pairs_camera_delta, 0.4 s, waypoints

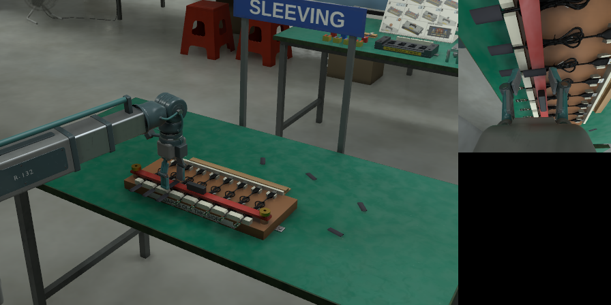R -163 81 1697, -1 89 45, 63 -34 70, 53. Base. Camera 903, 1 -89 -45

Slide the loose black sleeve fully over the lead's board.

position x=-1 y=-7 z=-5 rotation rx=-0.1 ry=+6.7 rz=+3.4 | base forward=+0 left=+0 turn_left=+0.0
